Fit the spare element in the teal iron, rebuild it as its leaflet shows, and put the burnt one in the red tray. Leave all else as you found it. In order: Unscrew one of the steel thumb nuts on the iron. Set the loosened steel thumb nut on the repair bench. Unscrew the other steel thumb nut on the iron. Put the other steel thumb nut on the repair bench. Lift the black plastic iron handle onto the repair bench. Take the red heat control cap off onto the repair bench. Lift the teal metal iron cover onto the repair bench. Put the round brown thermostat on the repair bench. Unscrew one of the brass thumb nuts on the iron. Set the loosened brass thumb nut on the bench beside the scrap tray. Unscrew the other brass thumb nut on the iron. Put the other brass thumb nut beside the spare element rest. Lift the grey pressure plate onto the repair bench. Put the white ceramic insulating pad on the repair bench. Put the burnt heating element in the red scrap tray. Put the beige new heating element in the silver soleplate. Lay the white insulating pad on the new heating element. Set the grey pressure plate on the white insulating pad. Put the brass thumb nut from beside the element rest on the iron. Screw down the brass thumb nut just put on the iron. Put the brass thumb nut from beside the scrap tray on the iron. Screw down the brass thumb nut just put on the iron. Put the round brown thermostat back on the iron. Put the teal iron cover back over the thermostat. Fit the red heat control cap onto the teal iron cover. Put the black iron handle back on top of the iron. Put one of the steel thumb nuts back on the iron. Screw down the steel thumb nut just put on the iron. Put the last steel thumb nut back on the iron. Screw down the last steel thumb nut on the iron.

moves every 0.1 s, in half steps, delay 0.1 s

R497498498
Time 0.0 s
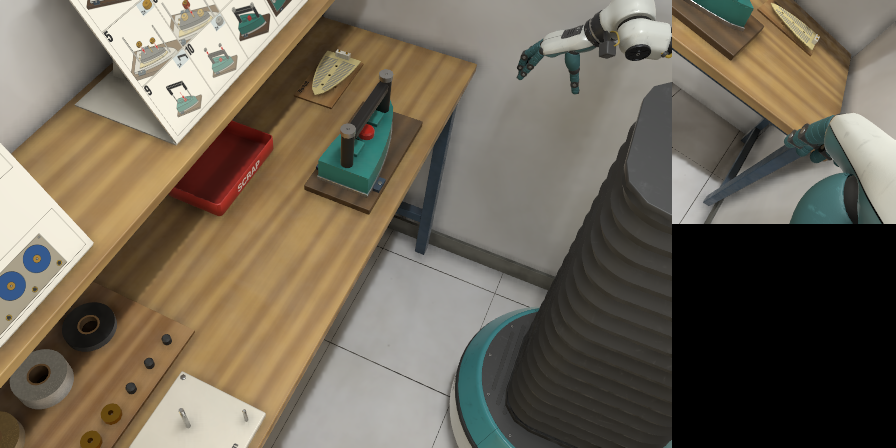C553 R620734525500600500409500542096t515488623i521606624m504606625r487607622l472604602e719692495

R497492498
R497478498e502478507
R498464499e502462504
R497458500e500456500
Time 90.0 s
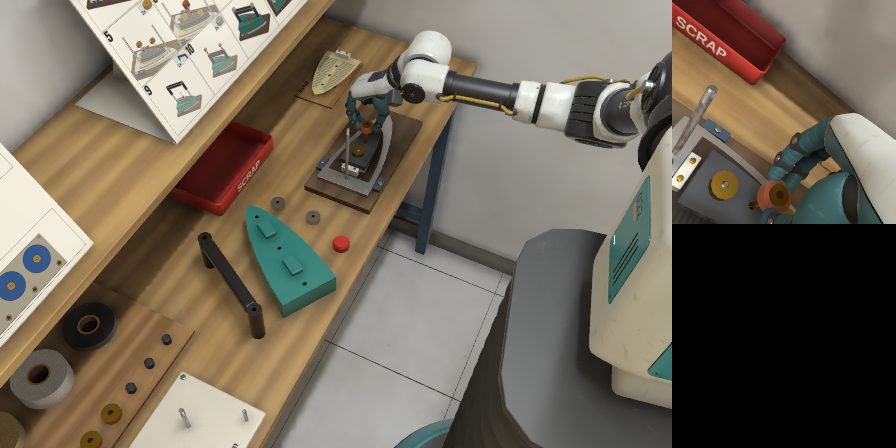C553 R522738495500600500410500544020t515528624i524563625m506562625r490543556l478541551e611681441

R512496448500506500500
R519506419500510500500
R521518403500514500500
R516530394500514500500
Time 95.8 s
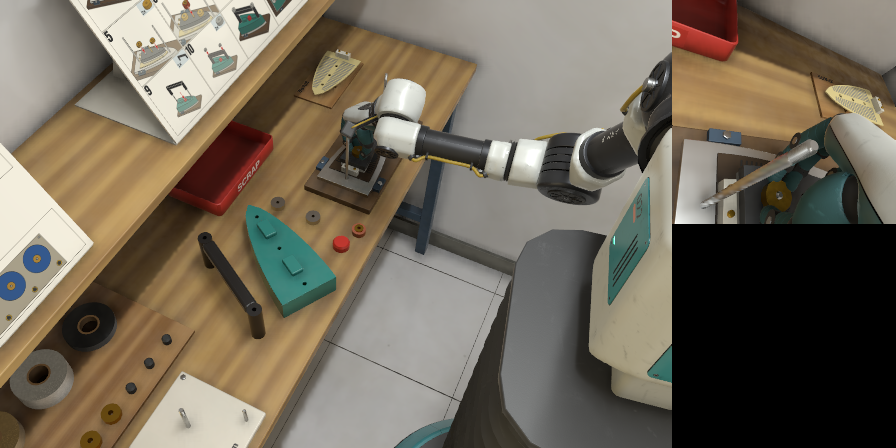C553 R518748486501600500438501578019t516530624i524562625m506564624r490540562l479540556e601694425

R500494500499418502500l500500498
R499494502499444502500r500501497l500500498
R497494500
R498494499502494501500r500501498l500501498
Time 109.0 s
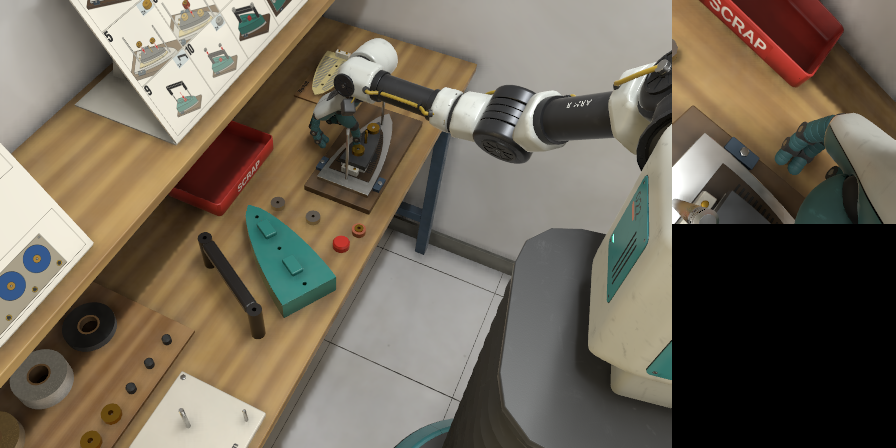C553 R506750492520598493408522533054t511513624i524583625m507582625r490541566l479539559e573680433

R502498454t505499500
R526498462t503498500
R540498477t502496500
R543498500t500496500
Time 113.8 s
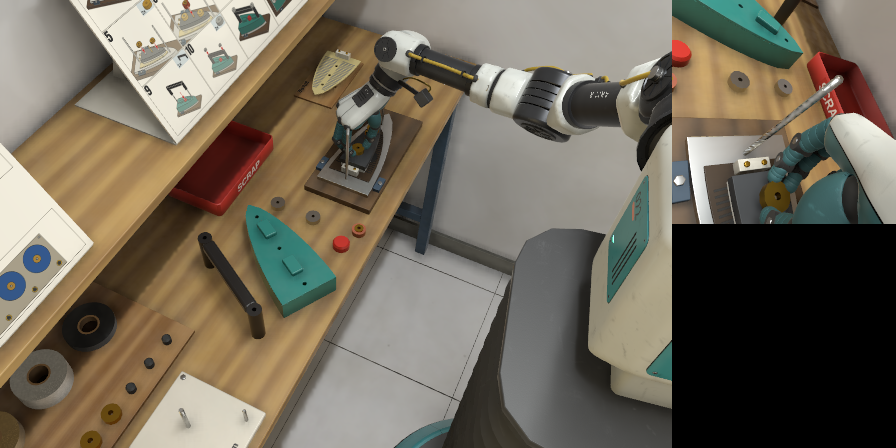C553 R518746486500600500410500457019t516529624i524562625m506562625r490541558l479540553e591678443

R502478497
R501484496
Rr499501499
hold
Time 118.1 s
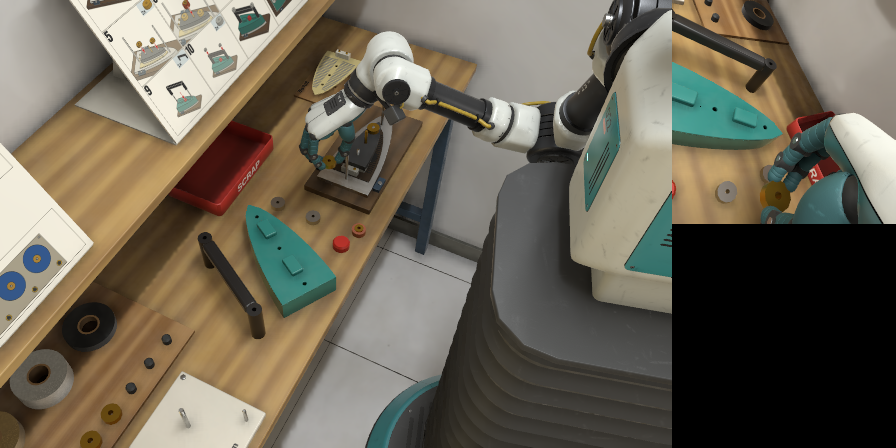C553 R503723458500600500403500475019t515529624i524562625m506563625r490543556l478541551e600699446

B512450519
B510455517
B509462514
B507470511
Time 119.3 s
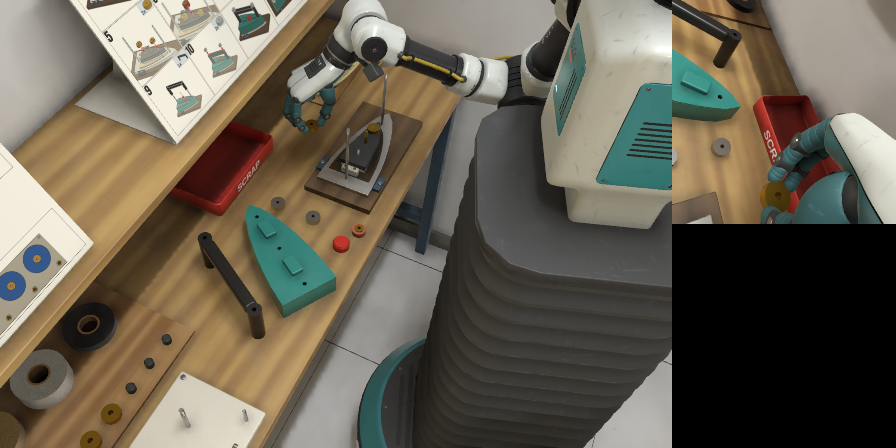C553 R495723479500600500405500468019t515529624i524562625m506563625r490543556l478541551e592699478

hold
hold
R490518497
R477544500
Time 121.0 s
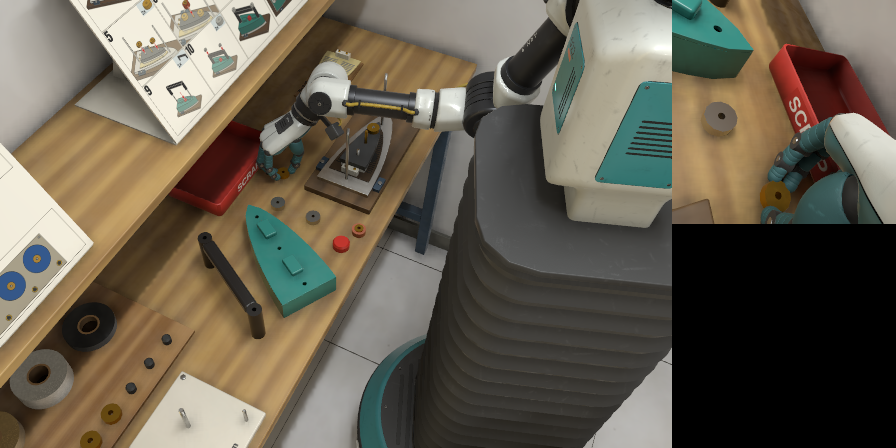C553 R479760481500600500405500468019t515529624i524562625m506563625r490543556l478541551e575700466

hold
R503496500
hold
Rt500515496m499491497
R500496500
R500496500500498500500
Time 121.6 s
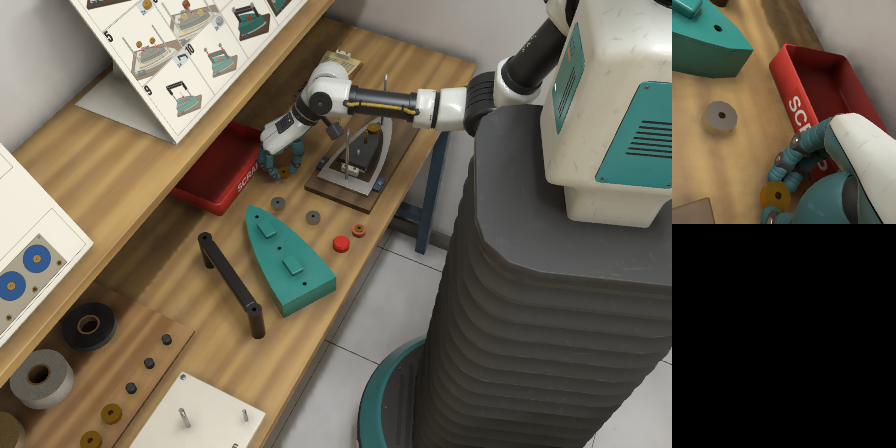C553 R479760482500600500405500468019t515529624i524562625m506563625r490543556l478541551e575700466

hold
Rt500508498i500497499m500496498
Rt501500500i500500501m501500500
Rt500498500i500502500m500502500
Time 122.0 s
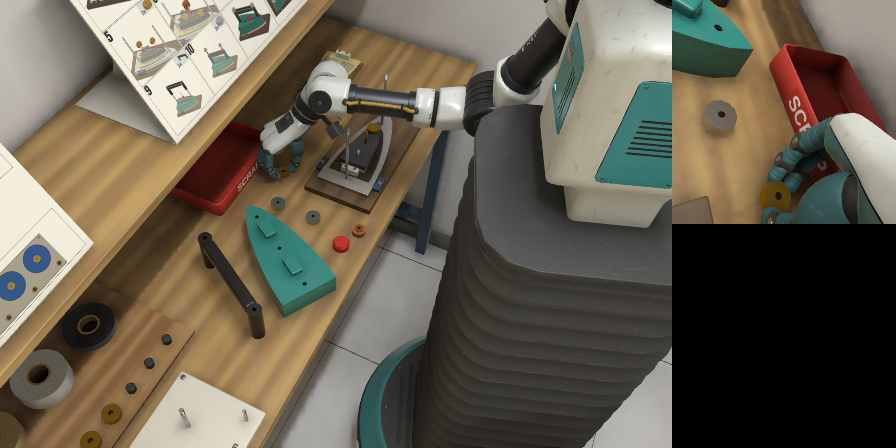C553 R479760482500600500406500467020t515528624i524563625m506564625r490543556l478541551e575700466

Rt500496500i500504500m500504500
Rt500494500i500508500m500507500r500499502l500499501
Ri500507500m500507500r501497503l501497503
Rt500497500m500504500r500498506l501498505
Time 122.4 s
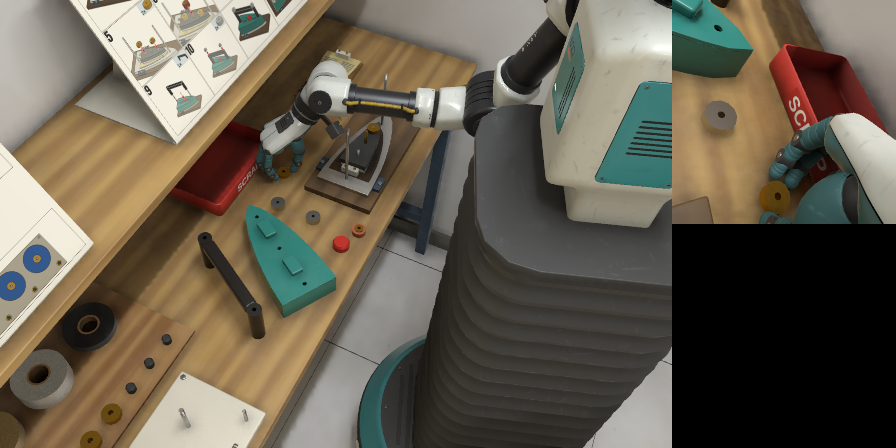C553 R479760482500600500406500467032t515523624i524570626m506570625r490541557l478540552e575700466

Rr500499504
R501488498r500500503
R501472498r500500502l500501503
R501466498m501500500r500500502
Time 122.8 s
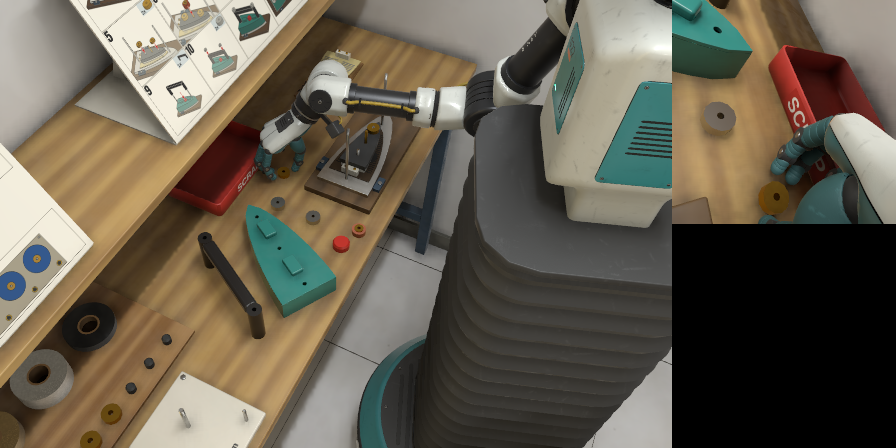C553 R479758482500600500406500467035t515522624i524571625m506571625r490540562l479539556e576700466

Rr500500502l500500503
Rr500500502
Rr500500502
Rr500500502
hold
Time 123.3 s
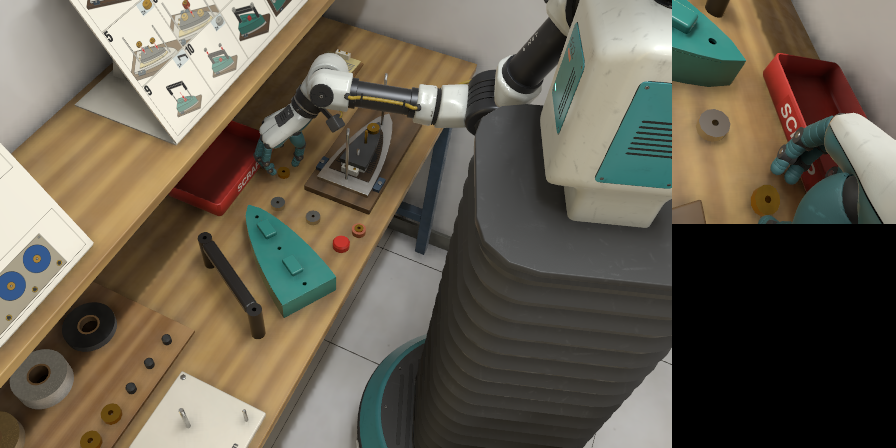C553 R479756482500600500406500467035t515522624i524571625m507571625r490540566l479539559e576700467

Rt500497501i499505501m499496498
Rt500487502i497516502m498483487
Rt500475501i495527501m499474469
Rt501471498i493528497m500477460
Rt500478497i494518496m501489468
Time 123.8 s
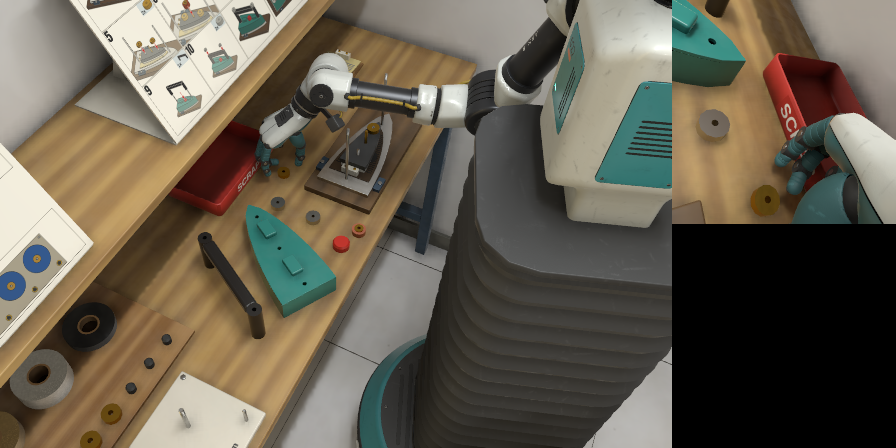C553 R479756482500600500406500467053t515504626i520594627m505549603r490540566l479539559e576700467

Rm501498480
hold
Rm500500495
hold
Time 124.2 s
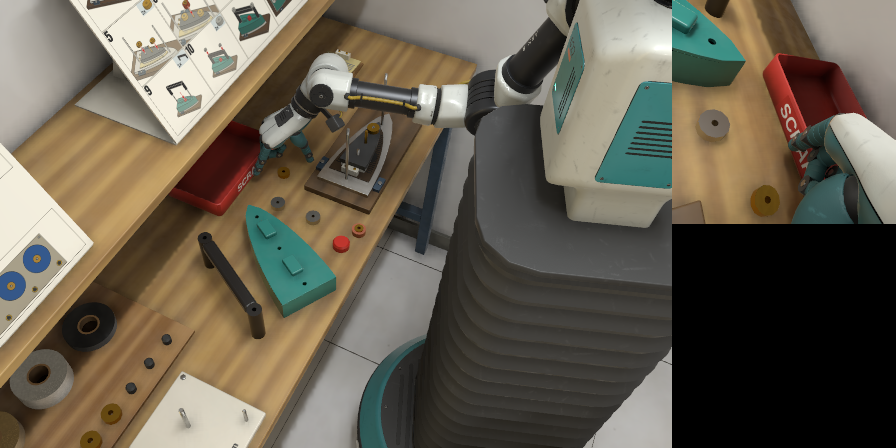C553 R479756482500600500406500467071t515488623i515605624m506544577r490540566l479539559e576700467

hold
hold
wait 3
R523482510504518498500t501518502i500489502
R547468521508538493500
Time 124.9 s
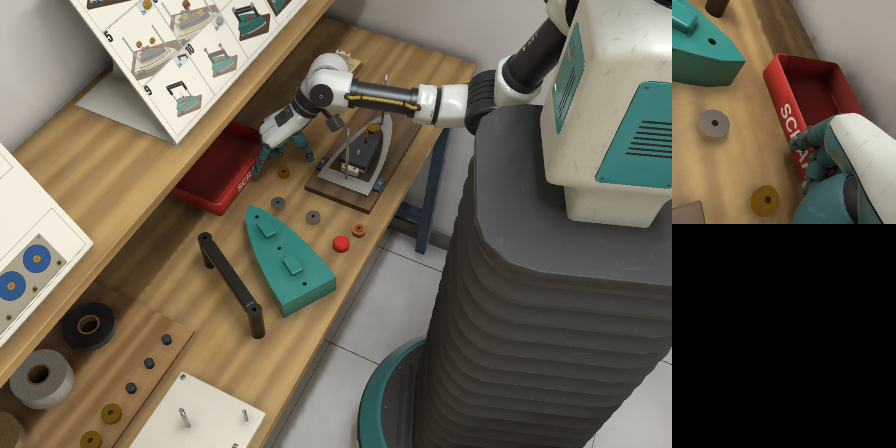C553 R480755482500600501404501470068t515491623i515603625m506543575r490540566l479539559e578700467

R573456533513556490500t500516501i500487501
R587450541516568489500t500511500i500489500
R596446546518576489500t500512500i500490500
R595448547520576487500t500514500i500490500
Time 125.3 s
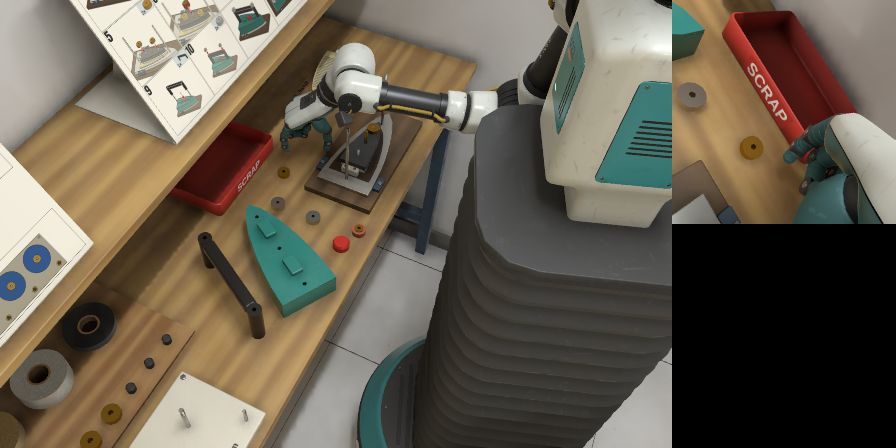C553 R494747489508599507401507508042t515509625i515588626m506543575r490540566l479539559e589703465

R596450548521578486500t500512500i500489500
R598456547522578487500i500489500
R595476540524578491500t500502500i500495500
R589500532525576494500t500501500i500495500
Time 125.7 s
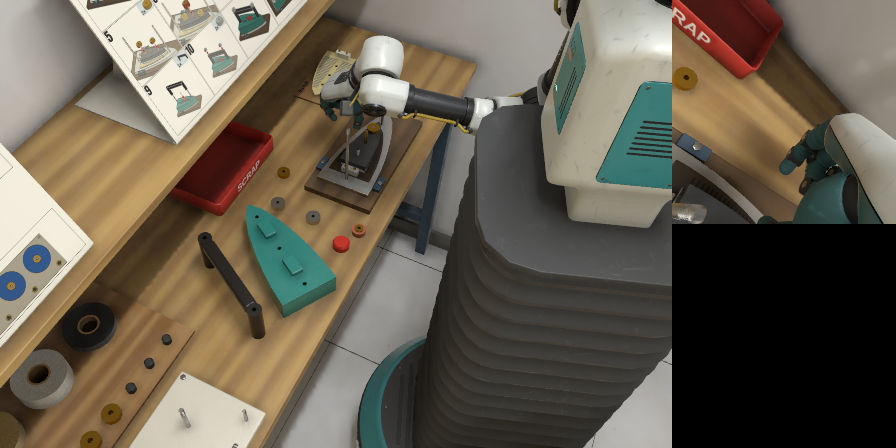C553 R516738500522597513423508563022t515522625i515575626m506543574r490540566l479539559e601704461

R567522521522564497500t501511497i501486497m500500498r500500499l500500499
R540536510518548499500t500501499i500497499m500501500r500501500l501500500
R518542503511528498500r500500501
R506542499t499494501i499505501m500500501r500500501l500500501
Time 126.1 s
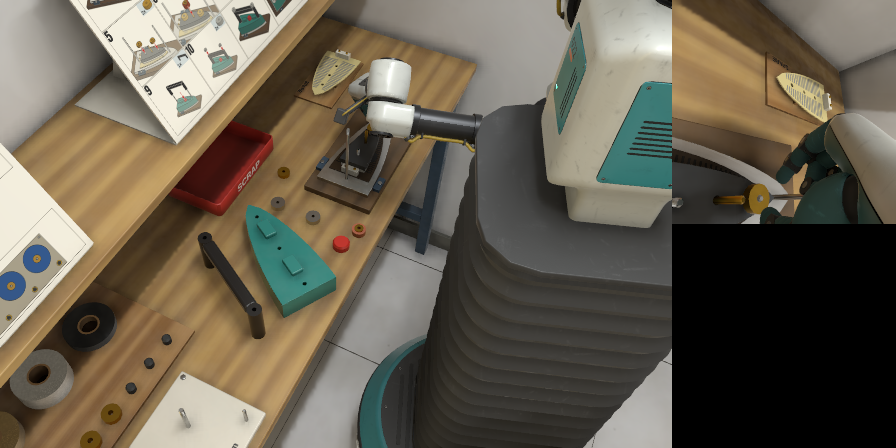C553 R526743503527595516448500585014t516527623i516568624m506543574r490540566l479539559e603704456

R500526500
R500510497
hold
R500498497
hold
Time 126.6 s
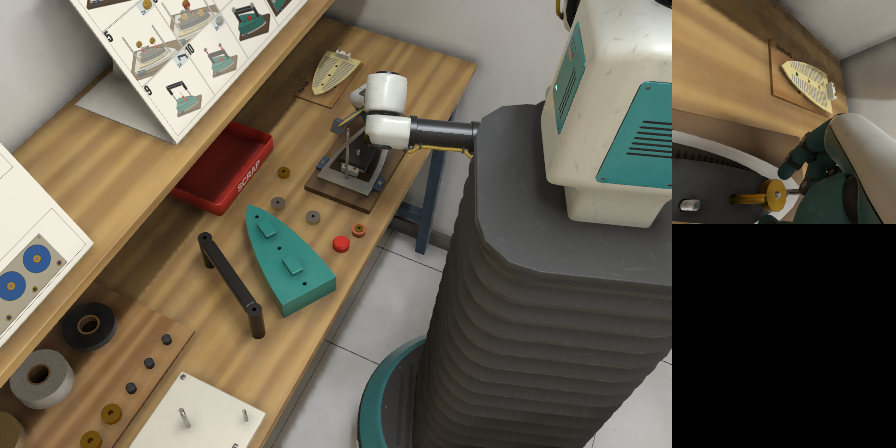C553 R526748503528595516450500587020t515522624i515571625m506543574r490540566l478539560e603704454

hold
hold
R498498499
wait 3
R498498499500498500500t500505500i500491500
R497498498500496500500
Ri500495500
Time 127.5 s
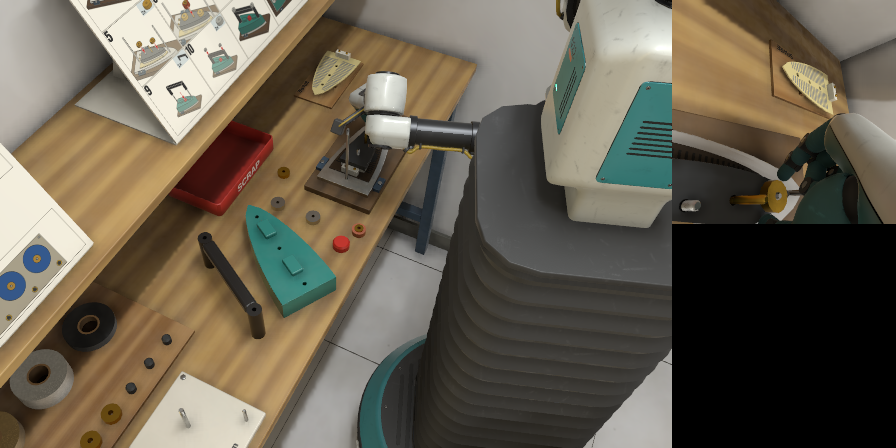C553 R526748503528595516449500586016t515524624i515567625m506543574r490540566l478539560e603704454

R500498497500496500500t500504500
R500498497500492500500t501500500i500498499
R500498497500484500500t501508498i501489497m500500499r500500498l501500499
R502498497500460500500t502516495i503481494m500500497r500500497l501500497
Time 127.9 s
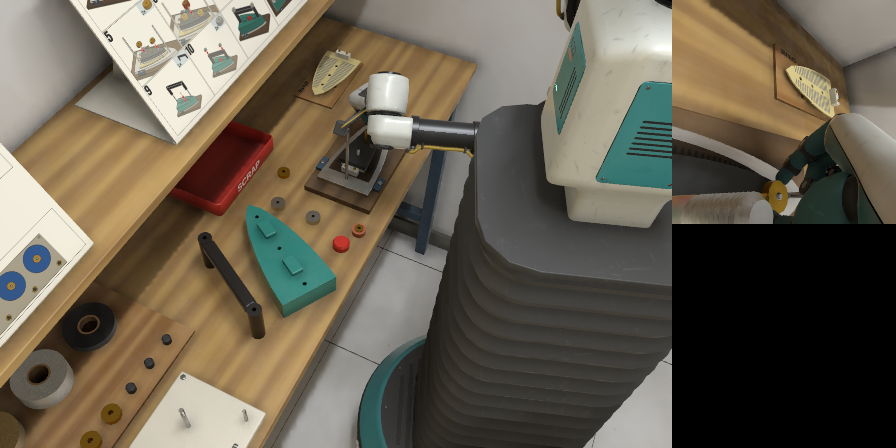C553 R526748503527595518445500584013t515527624i515565625m506543574r490540566l478539560e603704454

R504498495500432500500t502521493i504477492
R505496494500416500500m500500497r500500497l501500497
R505496494500412500500t500520494m500500497r500500497l500500498
R505498496500412500500t500519494m500500497r500500497l500500498
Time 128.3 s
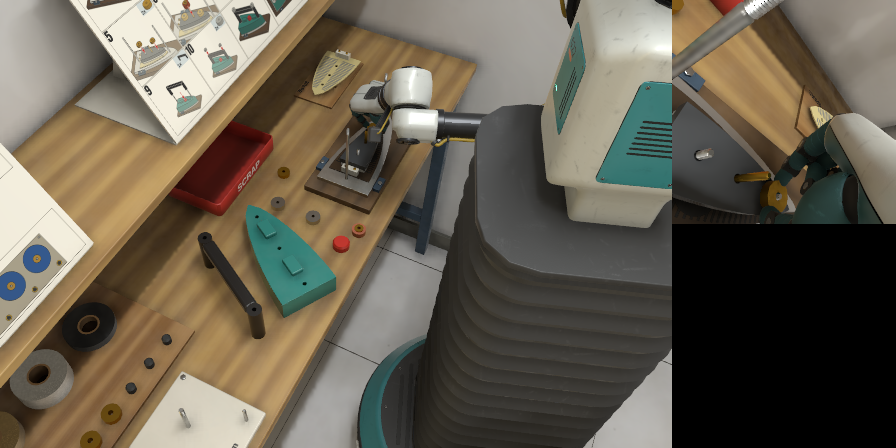C553 R526748503515594529411500545010t516529624i516563625m506543570r490540562l479539556e619700462

R505498496500418500500m500500497r500500497l500500498
R502498497499446502500m500500497r500500497l500501498
R501498498499476502500
Rm500500497r500501498l500501498
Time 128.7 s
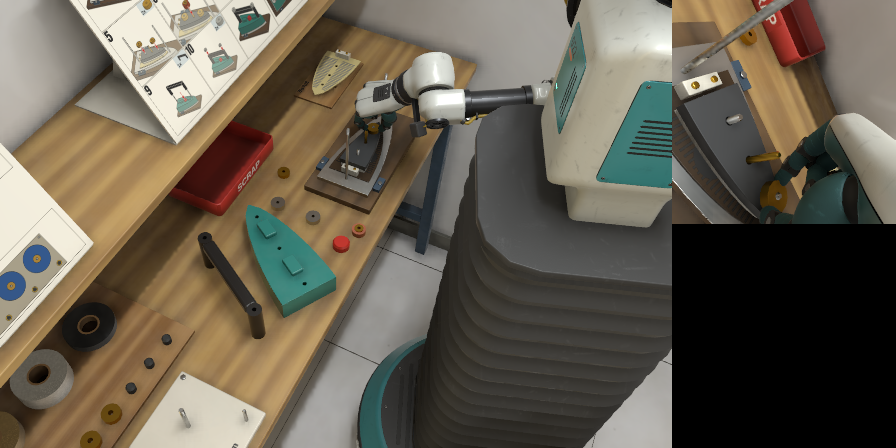C553 R526748503502594533400499507010t516529624i516563625m506543567r491540559l479540554e627694474

hold
hold
R498500499t500510497i501488496
Rt501500500i500499500m500500501r500499501l500500501
R496500499500500497500t500498500i500502500
